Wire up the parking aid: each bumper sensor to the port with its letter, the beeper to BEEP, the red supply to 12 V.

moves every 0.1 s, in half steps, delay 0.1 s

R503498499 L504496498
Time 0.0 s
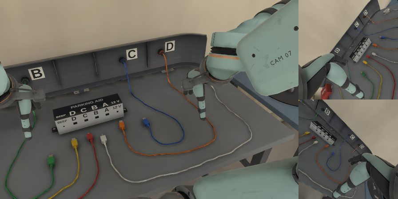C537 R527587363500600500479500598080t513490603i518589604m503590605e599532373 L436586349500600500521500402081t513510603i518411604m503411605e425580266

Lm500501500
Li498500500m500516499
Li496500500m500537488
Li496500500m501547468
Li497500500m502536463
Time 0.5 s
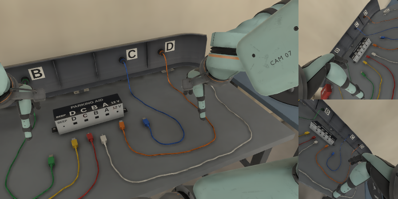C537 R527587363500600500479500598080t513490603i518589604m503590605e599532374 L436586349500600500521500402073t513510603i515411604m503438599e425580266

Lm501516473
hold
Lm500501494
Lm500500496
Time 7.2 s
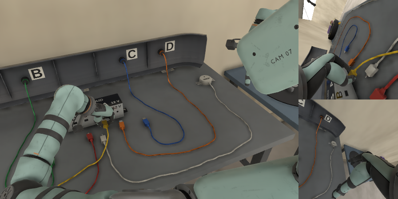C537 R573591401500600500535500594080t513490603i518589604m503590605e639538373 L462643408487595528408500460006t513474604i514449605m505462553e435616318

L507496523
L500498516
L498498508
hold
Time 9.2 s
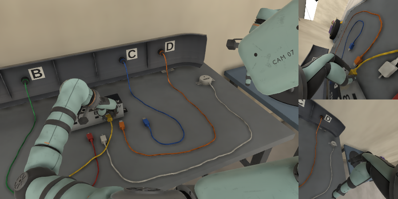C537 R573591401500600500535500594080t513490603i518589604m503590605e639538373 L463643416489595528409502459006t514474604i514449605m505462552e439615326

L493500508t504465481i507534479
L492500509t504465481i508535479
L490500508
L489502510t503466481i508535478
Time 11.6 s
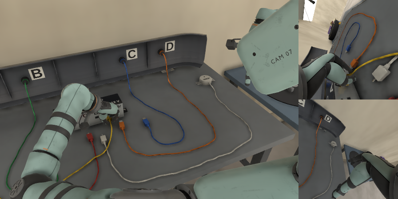C537 R573591401500600500535500594080t513490603i518589604m503590605e639538373 L464645412488595529408501461002t513473604i514453604m505463562e437617322

hold
Lt500496500
Lt500499500i500501499
Lt501495499i501507498m500500499
Lt501491497i502512496m500500497
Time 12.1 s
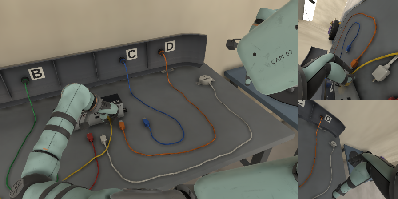C537 R573591401500600500535500594080t513490603i518589604m503590605e639538373 L464645412488595529408501461000t513470604i513453605m505463563e437617322

L499496502t501490497i502512496
L499496506i502511496m500500497
L497496510t500489496i502512495m500500497
L493498512t500487496i502513495
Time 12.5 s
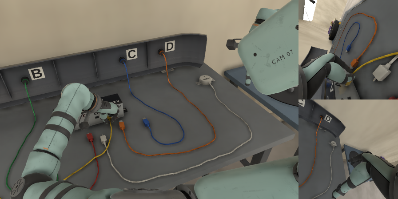C537 R573591401500600500535500594080t513490603i518589604m503590605e639538373 L464645412488595529408501461000t514470604i514456605m505463560e438617323

L491498515t500488496i502512495m500500497
L489498519
L489500519t498489496i502510496m500500498
L488502516t498490497i502509497m500500498
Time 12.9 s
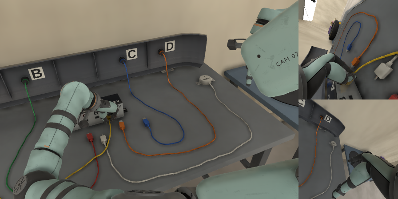C537 R573590401500600500535500594080t513490603i518589604m503590605e639538373 L463644414489595529408501461000t516471605i514456605m505463556e439616325

L486502512t497492497i501508497m500500498
L487502511m500500498
Lt497494498i500508497m500499498
Lt497494498m500499499
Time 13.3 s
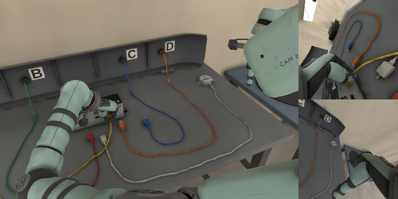C537 R574591401500600500535500594080t513490603i518589604m503590605e639539373 L463644415489595529408501461000t517469604i515455606m505463554e439616326

Lt497492498i500509497
L493500503t497493498
L499500497i500508497
L500500496t497494498i500508497
L499498495t497495499i500506498m500500501
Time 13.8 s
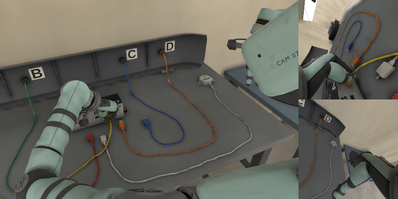C537 R573591401500600500535500594080t513490603i518589604m503590605e639539373 L463644415489595529408501461000t516470604i514455606m505462553e439616325

Lt497498499i500502499m500500502
L498498499t498504500i500494500m500501505
Lt498508500i499489499m500501507
L500496500t499509500i499489499
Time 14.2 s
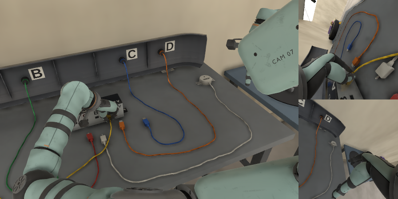C537 R573591401500600500535500594080t513490603i518589604m503590605e639538373 L463644414488595529408501461000t514470604i514453606m505462555e438616324

L501494498m500500504
Lt500503500
hold
hold
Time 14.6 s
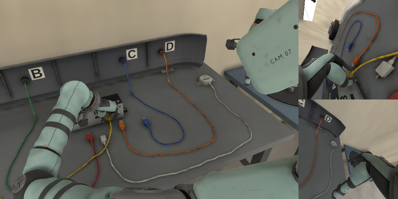C537 R573591401500600500535500594080t513490603i518589604m503590605e639538373 L463644414488595529408501461013t513478604i513443605m505463562e438616324

L503478495
L503460488t500497500i500501500
L500454465499502502500t500495500i500503500
L494460440499506502500t500495500
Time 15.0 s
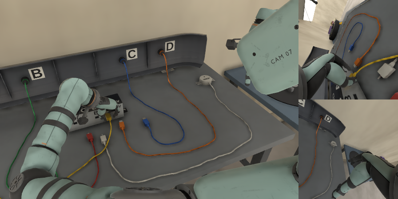C537 R573591401500600500535500594080t513490603i518589604m503590605e639538373 L463640413488595529408501461013t513478604i513443605m505463562e437614324

L488482423500508500500t500496500i500503500
L486506419498508499500t500496500i500503500
L490524443498506499500t500496500i500503500e490518450
L497534470t500496500i500503500
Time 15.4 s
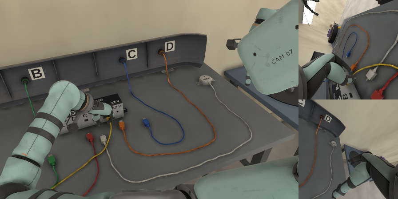C537 R573591401500600500535500594080t513490603i518589604m503590605e639538373 L461636398489595530406500465006t513473604i513446605m505463562e430611311

L500526488i500503500
L502510497i500503500
L501500498i500503500
Lt500497499
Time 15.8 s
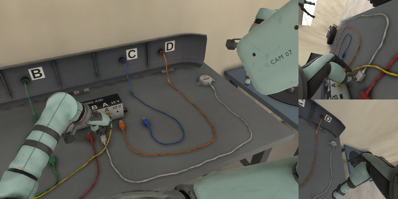C537 R573591402500600500535500594080t513490603i518589604m503590605e639538373 L460642395490595529406500466000t513469604i513449605m505463562e430615307

Lt500491497i501507498m500500499
Lt499500500i500501500m500500501
L501500498t500496499i501505499m500500499
L503508499t500504501i500499501m500500501
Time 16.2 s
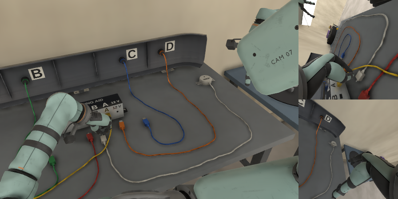C537 R573591401500600500535500594080t513490603i518589604m503590605e639538373 L460642395490595529406500466000t513465603i514454604m505463562e430615307

L503518499t500498499i500503499m500501500
L502522497t500503501i500498501m500500501
L502520497t500506501i499495501
L503510499500498500500t500512501i499489501
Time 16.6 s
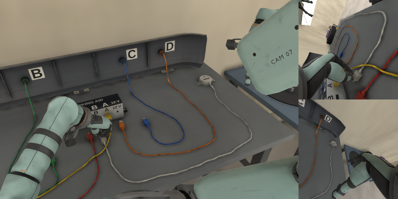C537 R573591401500600500535500594080t513490603i518589604m503590605e639538373 L460646395490595529406500466000t513466603i514454605m505464562e431617306

Lt500512501i499489500
Lt500508500
hold
hold
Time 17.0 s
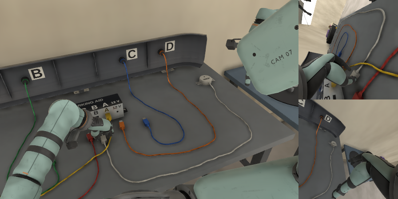C537 R573591401500600500535500594080t513490603i518589604m503590605e639538373 L460647395489595529406500466012t513478605i513443605m505463563e431618306

hold
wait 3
L502498497
L501506498
L501514498t500497500i500503500
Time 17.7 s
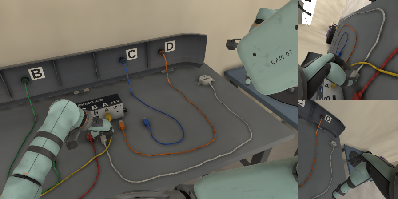C537 R573591401500600500535500594080t513490603i518589604m503590605e639538373 L460648395489595529406500466014t513479604i513442605m505463563e431618306

L501512498t500495500i500505500
L503504499i500505500
L503500499t500496500i500505500
Lt500496500i501505500
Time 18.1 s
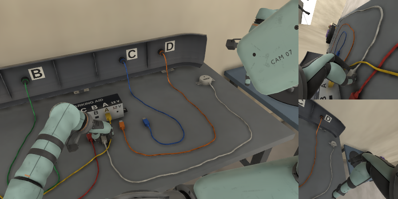C537 R573591401500600500535500594080t513490603i518589604m503590605e639538373 L460650395490595529406500466008t513475604i513446605m505463563e432619306

Lt500494498i501507498m500500499
Lt501487496i502514495m500500497
Lt502481493i503519492
Li503518493m500500497
Lm500500497
hold
L501492498m500500497
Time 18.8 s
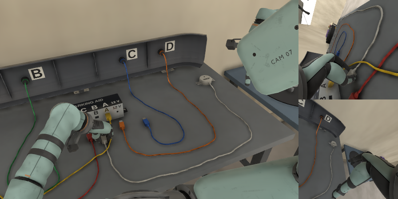C537 R573591401500600500535500594080t513490603i518589604m503590605e639538373 L460651395489595529406500466005t513474604i513449605m505463559e432619306

L499474497
L490458497
L458460496500498500500m500500498
L423472496500496500500
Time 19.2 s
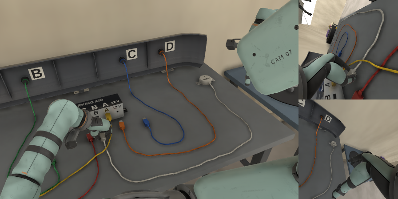C537 R573591401500600500535500594080t513490603i518589604m503590605e639538373 L459646395489595529406500466005t513473604i513449605m505463556e431616306

L402488497500494500500
L397498497500494500500m500500498
L412500496501496503500
L433500499501496503500
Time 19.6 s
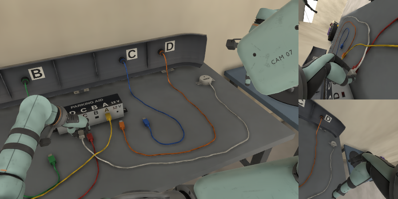C537 R573591401500600500535500594080t513490603i518589604m503590605e639538373 L439643394489595528407501462005t513473604i513449605m506463554e429612304

L455498508
L475496515
L490496513
L498496508
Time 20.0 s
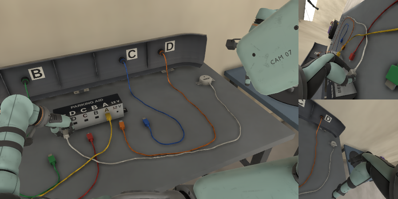C537 R573591401500600500535500594080t513490603i518589604m503590605e639538373 L427644396488595528408500461005t513473604i513449605m506463553e429611308

hold
hold
hold
L500496500500498500500
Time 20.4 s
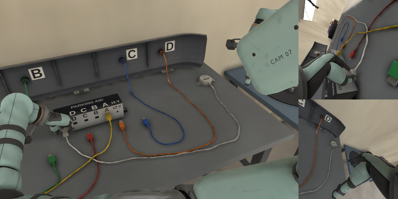C537 R573591401500600500535500594080t513490603i518589604m503590605e639538373 L427644397488595528408500461005t513473604i513449605m506463553e429611309

L499496502498498499500
L500496504
L501496505
L500496504
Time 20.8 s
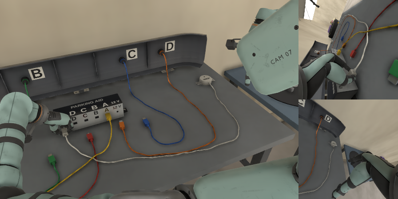C537 R573591401500600500535500594080t513490603i518589604m503590605e639538373 L426644398488595527408500460005t513473604i513449605m506463553e429610310

L500496504
L500496504
L500496504
hold
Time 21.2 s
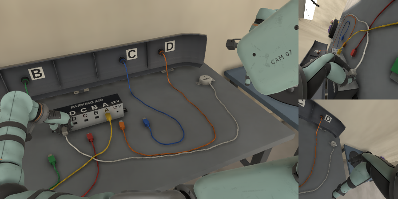C537 R573591401500600500535500594080t513490603i518589604m503590605e639538373 L426644400488595527408500460005t513473604i513449605m506463553e430610312

hold
L498496503t502478492i504522491
L496496507t504468484i507532482
L496498507t504464480i508535478
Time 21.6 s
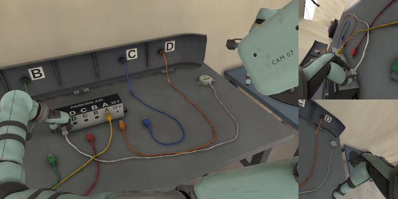C537 R573591401500600500535500594080t513490603i518589604m503590605e639538373 L425644400488595527408500460005t514473604i513449605m506463553e430610313

L495498509t504464480i508536478
L493498508
L493498508
L491500511
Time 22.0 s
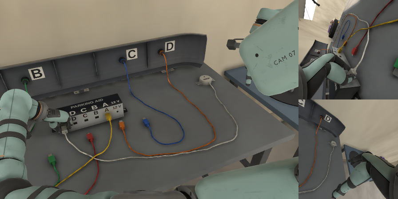C537 R573591401500600500535500594080t513490603i518589604m503590605e639538373 L425644401488595527408500460004t514472604i513448605m506463553e431610315

L490500513
hold
hold
hold
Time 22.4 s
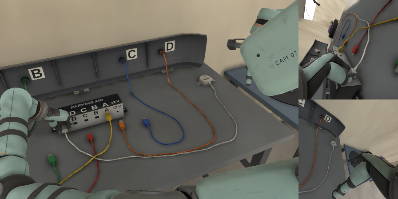C537 R573591401500600500535500594080t513490603i518589604m503590605e639538373 L424644403488595527408500460004t515471604i513448606m506463553e432609317

L500498500t503467483i507535480
L505498496t501474488i505529486m500499499
L505496496t501480492i504522490
L505496496t501486495i502515494
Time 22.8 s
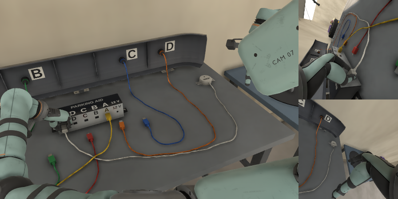C537 R573591401500600500535500594080t513490603i518589604m503590605e639538373 L424644402488595527408500460004t514472604i513448606m506462552e431610316

Lt501495499i501505499m500501500
Lt501500500i501500500m500501501
Lt501500500i500499500
L501494498t501501500i500498500
Li500498500
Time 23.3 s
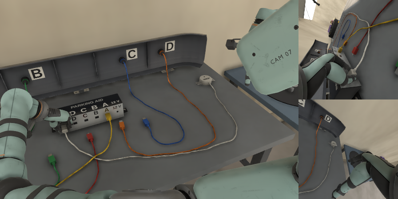C537 R573591401500600500535500594080t513490603i518589604m503590605e639538373 L425644402488595528408500460008t514475605i513446606m506463553e431610315

Lt500505499i500496499m500500501
Lm500501505
Lt499503500i500498500m500500505
L504494498m500500505
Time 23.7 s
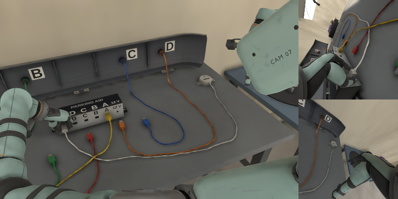C537 R573591401500600500535500594080t513490603i518589604m503590605e639538373 L425643402488595528408500460013t514479604i513443605m506463556e431610315

L505480496m500500505
L509464493m500501503
L530456497500502500500m500500502
L554458504500504500500m500500501
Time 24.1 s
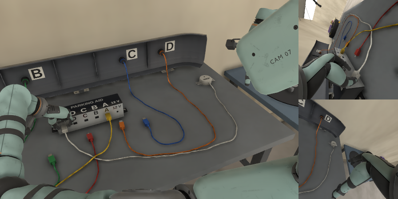C537 R573591401500600500535500594080t513490603i518589604m503590605e639538373 L426639401488595527408500460013t513479604i513442606m506464561e430608314

L576474513500506500500
L593490521500508500500
L599498522500510500500
L601500523503510499500
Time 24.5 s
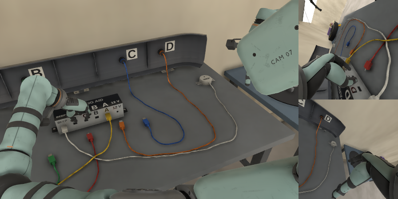C537 R573591401500600500535500594080t513490603i518589604m503590605e639538373 L443635405489595528407499464013t513479604i513442606m506464562e431608316

L601498523503508499500
L598500519501508498500
L591504519501508498500
L579510517500508500500e531524537
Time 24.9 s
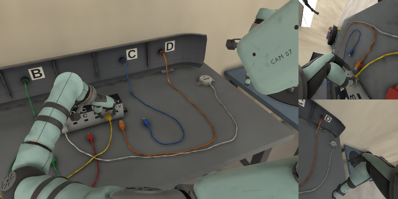C537 R573591401500600500535500594080t513490603i518589604m503590605e639538373 L465636410491595529404500471013t513479604i513442606m506464562e435611323

L552520510500506500500e526526523
L526528504
L510522499
L502510497
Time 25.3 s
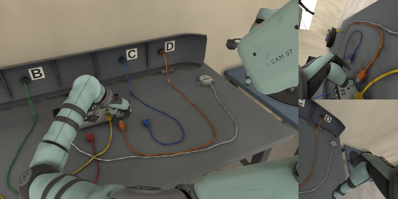C537 R573591401500600500535500594080t513490603i518589604m503590605e639538373 L474641413492595529404500474013t513479604i513442606m506464562e440615328

hold
hold
hold
L501512498
L502526497
